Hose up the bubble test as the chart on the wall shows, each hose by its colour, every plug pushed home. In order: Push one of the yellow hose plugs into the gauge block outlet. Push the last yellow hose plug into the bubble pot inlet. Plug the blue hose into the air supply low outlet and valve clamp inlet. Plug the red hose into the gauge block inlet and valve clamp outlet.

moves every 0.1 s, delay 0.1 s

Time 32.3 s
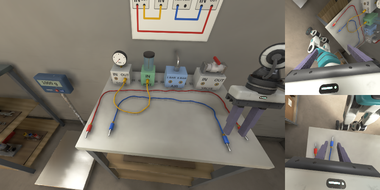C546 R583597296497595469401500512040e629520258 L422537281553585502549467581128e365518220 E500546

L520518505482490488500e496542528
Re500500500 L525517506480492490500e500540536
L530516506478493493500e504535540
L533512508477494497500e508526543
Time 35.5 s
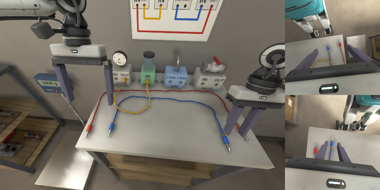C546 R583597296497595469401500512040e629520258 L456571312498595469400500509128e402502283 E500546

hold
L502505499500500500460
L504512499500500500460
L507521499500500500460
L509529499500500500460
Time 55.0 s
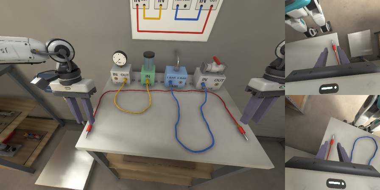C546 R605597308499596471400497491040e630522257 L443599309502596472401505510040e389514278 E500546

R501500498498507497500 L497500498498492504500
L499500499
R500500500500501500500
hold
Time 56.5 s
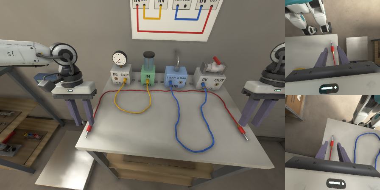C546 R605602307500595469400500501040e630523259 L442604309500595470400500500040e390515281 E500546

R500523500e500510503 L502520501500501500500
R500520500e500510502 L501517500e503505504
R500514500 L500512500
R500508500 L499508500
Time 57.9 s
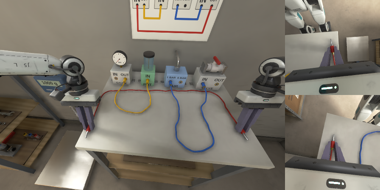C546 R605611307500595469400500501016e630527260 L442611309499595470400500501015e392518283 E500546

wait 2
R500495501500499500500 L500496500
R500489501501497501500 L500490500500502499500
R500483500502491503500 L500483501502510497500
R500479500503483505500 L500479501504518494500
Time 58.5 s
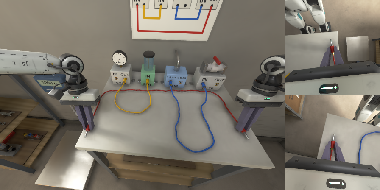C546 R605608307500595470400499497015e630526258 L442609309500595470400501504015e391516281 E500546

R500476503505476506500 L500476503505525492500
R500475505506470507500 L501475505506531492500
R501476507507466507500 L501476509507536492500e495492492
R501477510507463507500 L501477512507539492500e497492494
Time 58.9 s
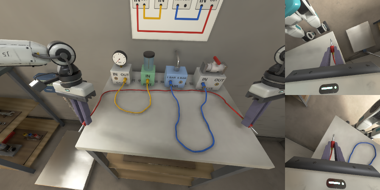C546 R605599308501597477407492464015e632525255 L443599310500597477408509538015e388515278 E500546

R501479513507460507500 L501479516508542493500
R501482516508458506500 L502482520509544493500
R501486518509456504500 L504486523509546495500
R500491520509455502500e500496498 L505491525509547497500
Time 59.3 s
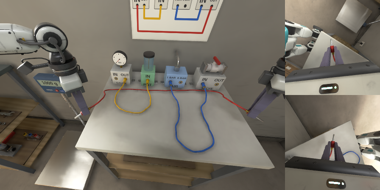C546 R606590314501599489444491417015e633525252 L443590317501599490450509586015e386513276 E500546

R500498523508455501500 L507498527509548498500e505500505
R499503525508455500500 L508503530509547499500
R499508526508456498500 L509507532510546501500
R500511526508457496500 L510510532510546502500
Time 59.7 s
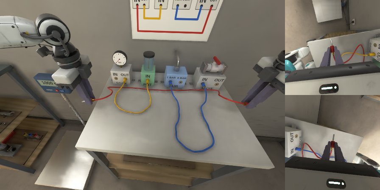C546 R605589325502600504518504402015e632524253 L446589331501600504528495596015e390515280 E500546

R499512526508458495500 L510512532510544504500
R498513527508460495500 L511513533509542505500
R498513527507462494500e497501507 L510513533509540506500e513505512
R499513526507465493500e497500507 L510513532509537506500
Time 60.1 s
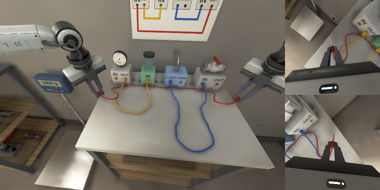C546 R605594337502599517573510432015e631525256 L451594345502599517581489557015e395518285 E500546

R499512524506469493500e497502507 L509512530508533507500
R499512523505472493500e496502509 L509511528507529507500
R499510521505476493500 L508509526506525506500
R499509519504481494500 L506509523505520505500
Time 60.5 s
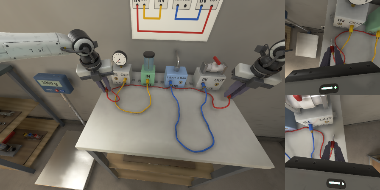C546 R604600347503596526596505472015e629526260 L455600359502596527599495511015e400522290 E500546

R500506516503487496500 L506507520504514504500
R500505514502492497500 L505505518503509503500
R500503511501496499500 L504502514
R500501508 L502501510501501500500
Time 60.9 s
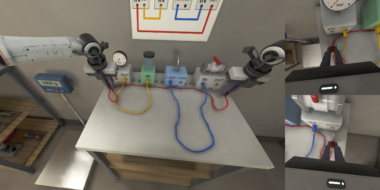C546 R604603354503595530600500490015e627527264 L457602367502595531600500492015e405524293 E500546

R499500505 L501500507
R500500503 L501500504
hold
hold
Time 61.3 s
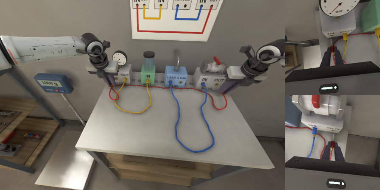C546 R604603356503595530600500491015e627527265 L457603370503595531600500491015e406525294 E500546

hold
R499499502500499500500 L501499502499500500500
R497499504499499500500 L502499504498501500500
R497499505 L503500505497501500500
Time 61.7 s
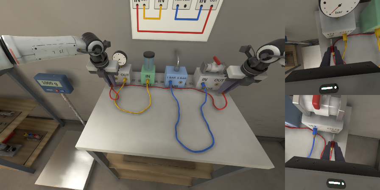C546 R604602357502595530600500492015e626527266 L458602370503595530600500491015e407525294 E500546

R497499506499500500500 L503500506
R499500507 L502500507
R500500508 L501500507
R501500508 L501500507500500500500
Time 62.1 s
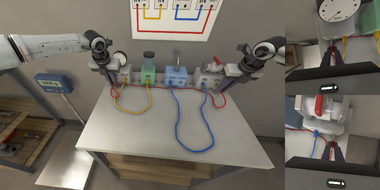C546 R603602360502596529600500492015e624526269 L459602373503596528600500491015e411526296 E500546

R501500507 L501500507
hold
L500500502
hold
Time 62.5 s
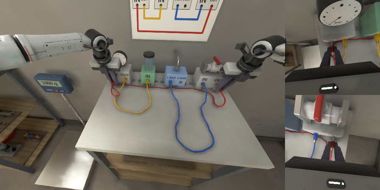C546 R603602362502596529600500492015e623527271 L459602375503596528600500490015e413526297 E500546

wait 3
L500500506
R500500500 L500501512
L501501517
L501502521503500500500
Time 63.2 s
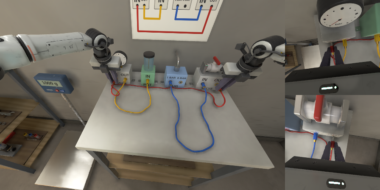C546 R603602362502596529600500492015e623527272 L459602377503596527600500490015e415527298 E500546

L501503525
R500500504 L501503524
R500500509 L501503521
R501501515501500500500 L501502516504500499500
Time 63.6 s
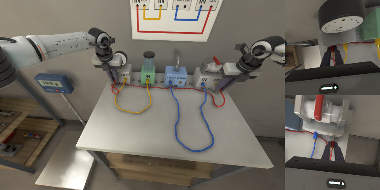C546 R603602362502596529600500492015e622527272 L459602381502596526600500490015e420529300 E500546

R501502519 L500501511504500499500
R502502522503500500500 L500500506503500499500
R502502522 L500500504
R503503522 L501499502501500500500
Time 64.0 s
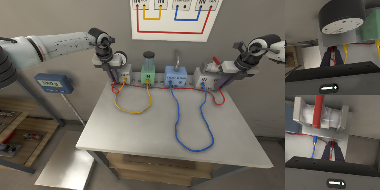C546 R603603366502596528600500492015e620527276 L459603381503596527600500490015e419529300 E500546

R502503520504500499500 L500499502
hold
R501501510503500499500
R500500506502500500500
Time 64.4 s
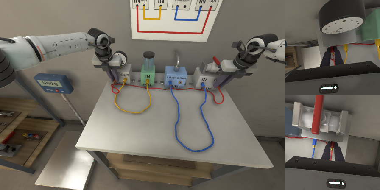C546 R604603368502596528600500492015e619528277 L459603381503596528600500490015e418529300 E500546

R499500502 L499499500
R500499499 L500499499
R499499498501500500500
L499499499
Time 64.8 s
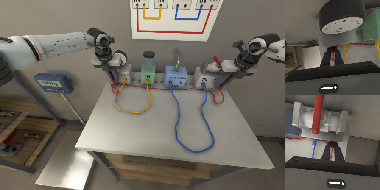C546 R604603367502596529600500492015e619527275 L459602380503596528599500490015e417528298 E500546

hold
hold
R499499498500500500511 L499499499500499500511
hold
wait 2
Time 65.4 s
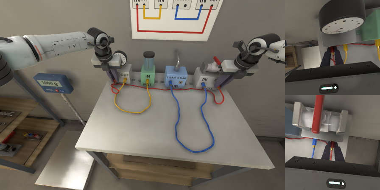C546 R604603367502596529600500492017e619527275 L459602380503596528600500491015e417528298 E500546

hold
hold
R501499499500500500514 L500499499500500500514
R500496496 L500496496
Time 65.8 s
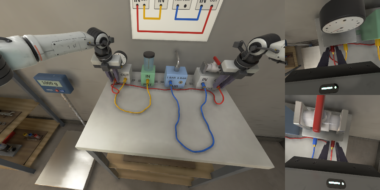C546 R603602367502596529600500492037e620527275 L459602380503596528600500491037e417528298 E500546

R500490490 L498490490
R501482482e510490485 L496482482
R502476471 L492477472
R504475459 L488476461
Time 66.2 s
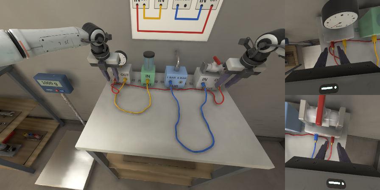C546 R604596361502596529600500492040e623525270 L458596374503596528600500491040e413524296 E500546

R506475454 L485475456e464479476
R506473455 L485472457
R506475460 L486475462
R506482468 L489482470
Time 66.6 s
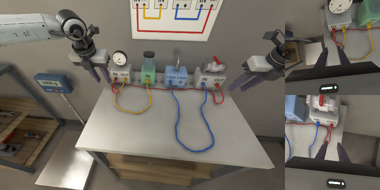C546 R606584342502595530600500492040e632524254 L452584356503596529600500491040e397516286 E500546

R504490478 L492490479
R503497487 L495496488
R502500494 L497499494
L499500498
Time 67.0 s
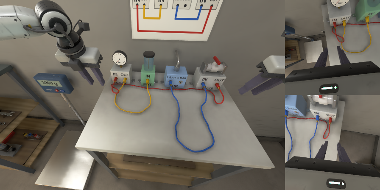C546 R608581333502595530600500492040e635527245 L449580348503596528600500491040e390514280 E500546

hold
hold
hold
hold
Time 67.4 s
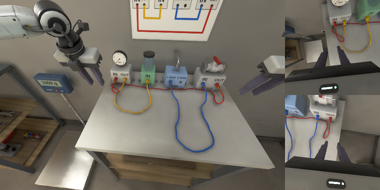C546 R608581333502596529600500492040e635527245 L449580347503596528600500491040e390514280 E500546

hold
hold
hold
hold
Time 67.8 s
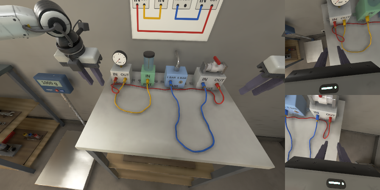C546 R608581333502596529600500492040e635527245 L449580347503596528600500491040e390514280 E500546

done
